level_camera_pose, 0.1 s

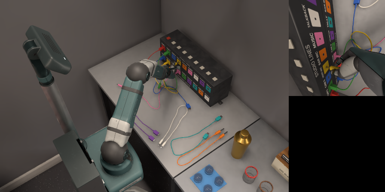R 99 1359 1304, 29 9 95, 10 99 -13, 1, tips 14 37 124, 16 62 126, 7 44 65. Base. Camera 1497, -5 78 62, 100 6 0
R525840576529509595510599487001t500500500i500500500m500500500 B500500500

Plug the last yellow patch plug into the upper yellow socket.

R526840577529509595510599488000t501511497i502487496m500501499
